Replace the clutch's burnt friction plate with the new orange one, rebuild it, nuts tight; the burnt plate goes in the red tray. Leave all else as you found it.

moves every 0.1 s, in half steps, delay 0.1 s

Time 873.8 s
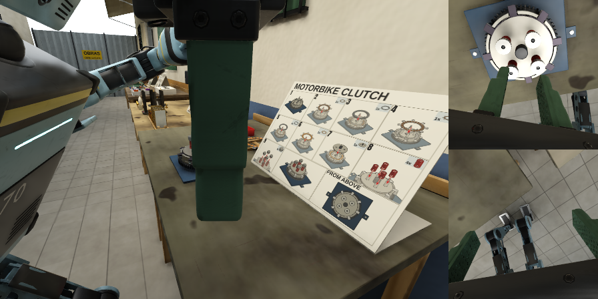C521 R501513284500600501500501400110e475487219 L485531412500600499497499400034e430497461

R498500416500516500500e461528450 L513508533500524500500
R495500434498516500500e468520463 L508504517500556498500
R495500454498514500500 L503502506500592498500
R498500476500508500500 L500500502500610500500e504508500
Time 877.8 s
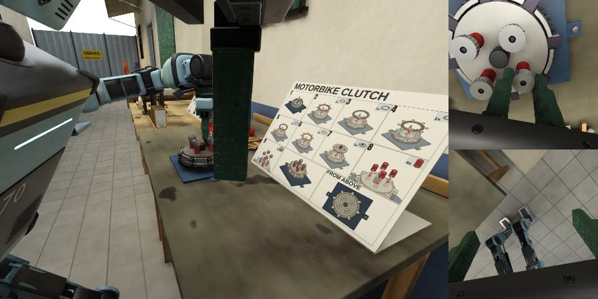C521 R500513266500600501486501401110e465494206 L487552418500600500490500600024e427513466

L500500500502388500500
L500500500502388500500
L498500500502388500500
L498500500502386500500e498494502
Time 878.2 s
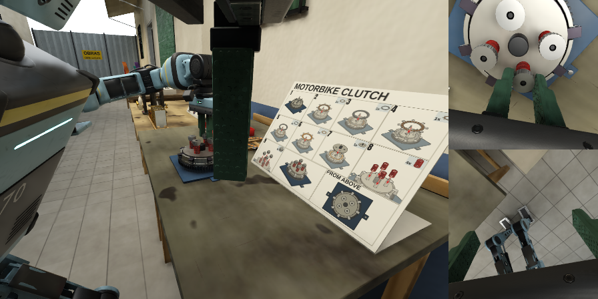C521 R500513266500600501486501401110e465494206 L487552418500600500420500559024e427512466

L498500500502388500500
Re500502500 L498500500500388502500e500490500
L498500500500388502500
L498500500500386502500
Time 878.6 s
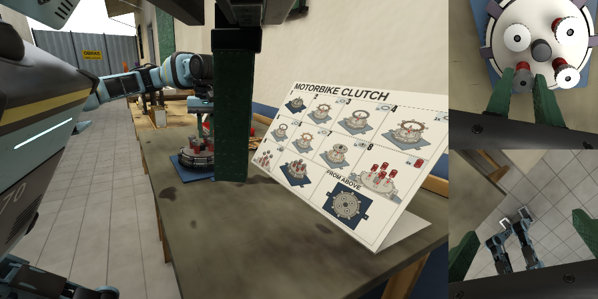C521 R501513266500600501486501401110e465494206 L487552418500600500402500480024e427510466

L498500500500388502500e498494500
L498500500500388502500
L498500500500386502500
L498500500500386502500e500490498
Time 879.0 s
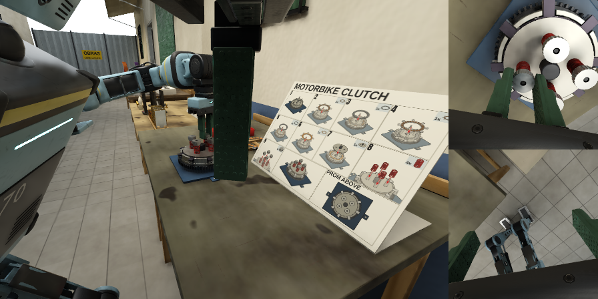C521 R501513266500600501486501401110e465494206 L487552418501600500449500414024e426509466

L498500500500388502500
L498500500500388502500
L498500500500388502500
L498500500500388502500e500488498
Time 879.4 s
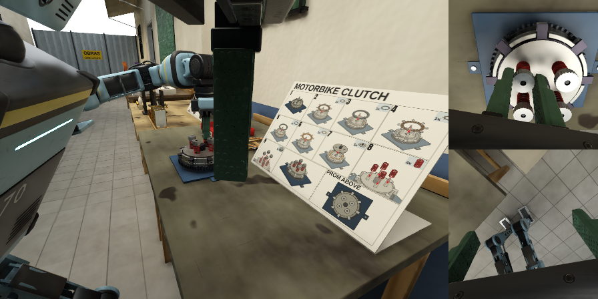C521 R501513266500600501486501401110e466494206 L487552418501600500530500405024e426508466

L498500500500386502500
L498500500500386502500
L498500500500386502500
L498500500502388502500e500488498
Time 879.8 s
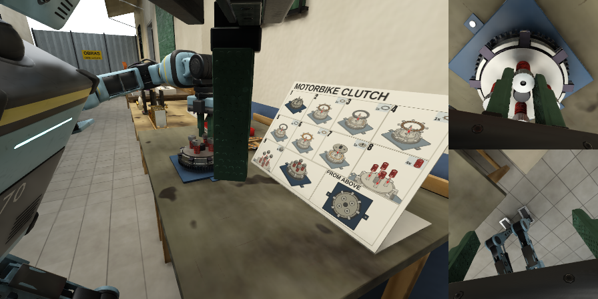C521 R501513266500600501486501401110e465494206 L487552418501600500591499459024e426507466

L498500500502388502500
L498500500500396502500
L498500500500434502500
L498500500500476502500
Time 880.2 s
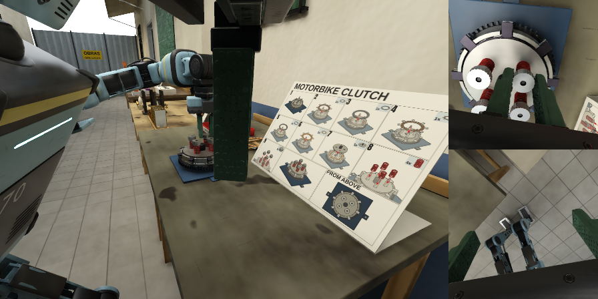C521 R501513266500600501486501401110e465494206 L487552418501600500594499534024e425505466

hold
hold
L498500500500500502510
L498500500500500502508
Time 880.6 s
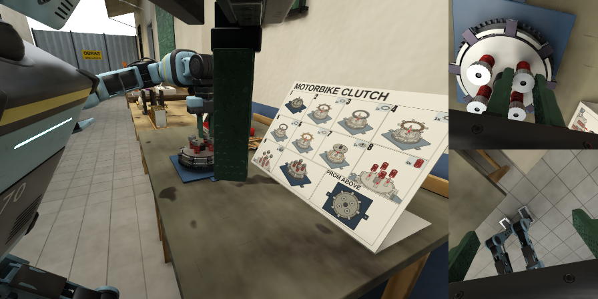C521 R501513266500600501486501401110e465494206 L487552418501600500592499539024e425505466

hold
hold
L502500500500508500500
L502500500500546500500
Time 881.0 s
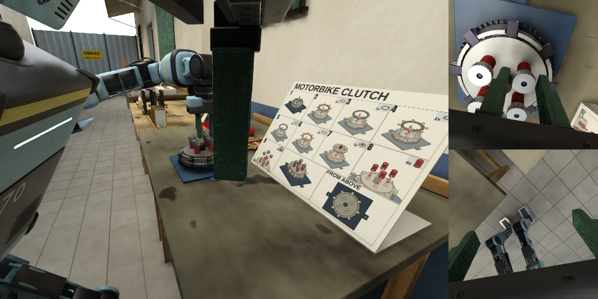C521 R500513266500600501486501401110e465494206 L486552418500600500592500538032e425505466

L500500500500588500500e500500500
L500500500498610500500
L500500500498612500500
L502500500500612500500e504508500
